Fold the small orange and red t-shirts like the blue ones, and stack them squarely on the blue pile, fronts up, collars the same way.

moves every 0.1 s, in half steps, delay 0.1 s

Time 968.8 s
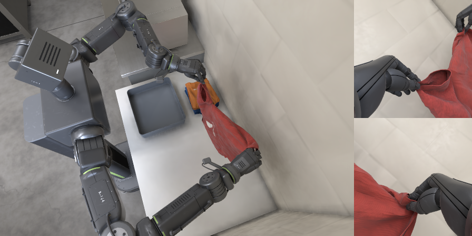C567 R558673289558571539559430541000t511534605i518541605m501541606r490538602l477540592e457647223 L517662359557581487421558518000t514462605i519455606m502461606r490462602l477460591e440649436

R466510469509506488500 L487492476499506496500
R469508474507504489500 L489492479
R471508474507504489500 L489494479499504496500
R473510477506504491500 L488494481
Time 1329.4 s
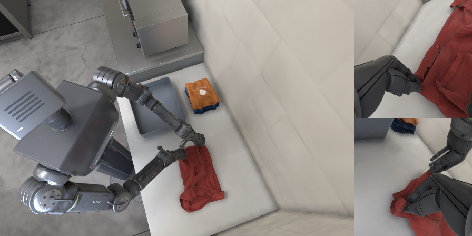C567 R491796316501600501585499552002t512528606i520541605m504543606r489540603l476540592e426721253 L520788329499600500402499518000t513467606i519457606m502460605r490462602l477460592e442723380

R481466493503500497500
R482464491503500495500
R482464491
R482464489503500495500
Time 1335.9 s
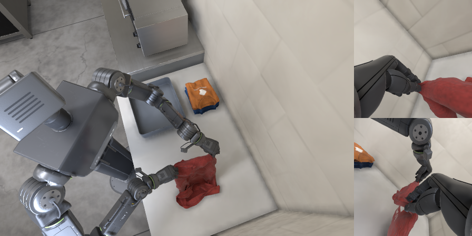C567 R486735283537590522578457545001t512530606i519543606m503543607r489539603l476540592e405710205 L535735301529595486415532541000t513467606i519457606m502460605r490462602l477460592e457719377

R522414435507502489500 L526414434492514484500
R521418439505502489500 L525418438493512486500
R515440456504502491500 L517440455495510488500
L508464475
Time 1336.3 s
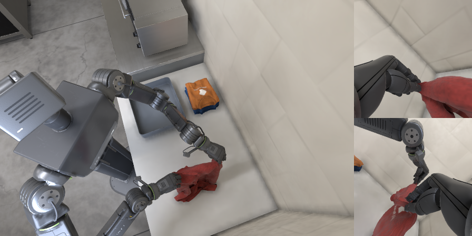C567 R490721272543587525576451542001t512530606i519544606m503543607r489539603l476540592e405700195 L540720290535591480421541546000t513467606i519457606m502460605r490462602l477460592e467717368

hold
hold
L500498502498500500500
hold
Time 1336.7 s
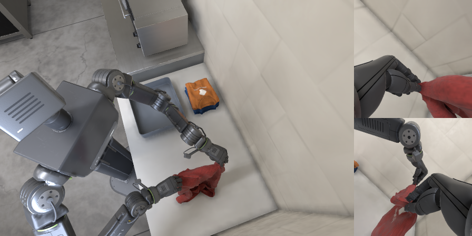C567 R491719271544586525575449542001t512530606i519544606m503543607r489539603l476540592e404699195 L540719289537591479422542547000t513467606i519457606m502460605r490462602l477460592e467717368

hold
hold
hold
hold
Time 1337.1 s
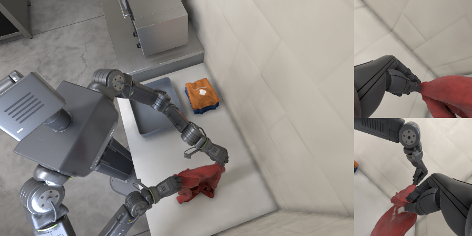C567 R491719271544586525575449542001t512530606i519544606m503543607r489539603l476540592e404699195 L540719289536591478422542547000t513467606i519457606m502460605r490462602l477460592e467717368

hold
hold
hold
L498498501
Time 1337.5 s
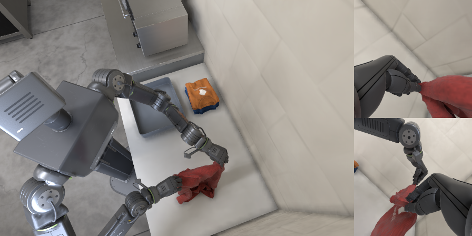C567 R491719271544586525575449542001t512530606i519544606m503543607r489539603l476540592e404699195 L540719289536591478422542547000t513467606i519457606m502460605r490462602l477460592e467717368

hold
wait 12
R498498501e488522516
Re475546535
R498498501e463568557
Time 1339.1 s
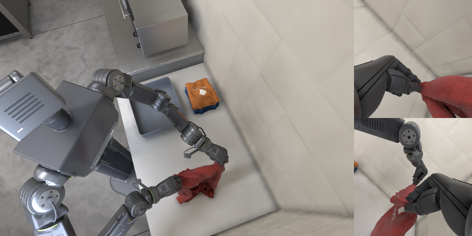C567 R491719271544586525575449542001t512530606i519544606m503543607r489539603l476540592e404699195 L540719289536591478422542547000t513467606i519457606m502460605r490462602l477460592e467717368

Re458576572
Re457578584
Re463570584
hold
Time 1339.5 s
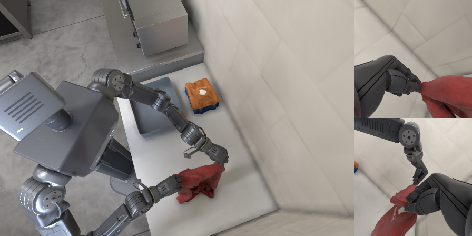C567 R491719271544586525575449542001t512530606i519544606m503543607r489539603l476540592e398710204 L540719289536591478422542547000t513467606i519457606m502460605r490462602l477460592e467717368

hold
Re494510515
hold
hold
